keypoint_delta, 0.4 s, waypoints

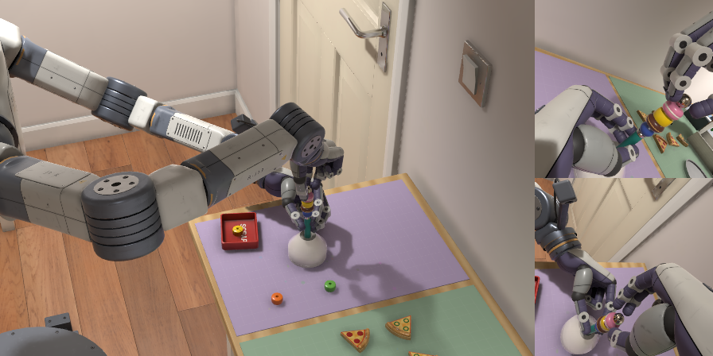R 63 1006 1197, 0 100 0, 40 1 92, 21, tips 15 28 124, 24 65 126, 7 65 125, -10 41 65, -21 40 59. L 65 1098 1204, 10 21 -97, -99 1 -10, 6, tips 16 -35 125, 25 -55 126, 7 -57 125, -10 -43 56, -22 -42 51. Camera 1973, -1 63 77, 100 1 0

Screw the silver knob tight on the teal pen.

R500501500535499502465499501t500500500i500500500r500500500l500499500 L500500500507500501494500499t502482494i497512495m499506497r500500500l500500500
